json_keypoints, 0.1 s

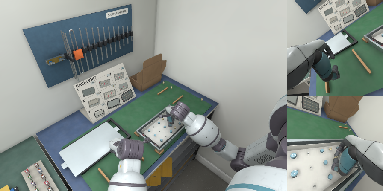R 569 -225 886, -1 0 -100, 71 -70 0, 0, tips 24 44 133, 27 71 136, 9 55 79. L 575 183 950, 0 -1 -100, -100 1 0, 16, tips 24 -33 133, 26 -84 135, 8 -55 93. Base. Camera 162 448 1783, 52 -54 -65, -71 -70 1
{"right": {"points": [570.2, -224.9, 1005.6, 562.3, -218.0, 885.6, 576.5, -232.1, 885.5], "thumb": [24.4, 43.6, 132.6], "index": [27.1, 70.5, 135.5], "middle": [8.8, 55.4, 79.0]}, "left": {"points": [575.1, 184.4, 1070.0, 557.5, 183.6, 949.9, 593.5, 183.4, 950.0], "thumb": [24.0, -32.7, 133.3], "index": [25.6, -83.7, 135.1], "middle": [8.4, -54.5, 92.9]}, "base": [0.0, 0.0, 0.000]}

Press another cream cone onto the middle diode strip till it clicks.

{"right": {"points": [569.5, -227.6, 1002.5, 562.4, -219.9, 882.6, 576.6, -234.0, 882.5], "thumb": [24.4, 47.6, 131.1], "index": [28.1, 65.0, 132.5], "middle": [8.9, 55.9, 78.6]}, "left": {"points": [574.6, 183.7, 1069.6, 557.0, 183.0, 949.6, 593.0, 182.7, 949.7], "thumb": [23.9, -32.9, 133.3], "index": [25.4, -83.4, 135.4], "middle": [8.4, -54.1, 93.0]}, "base": [0.0, -0.2, 0.000]}
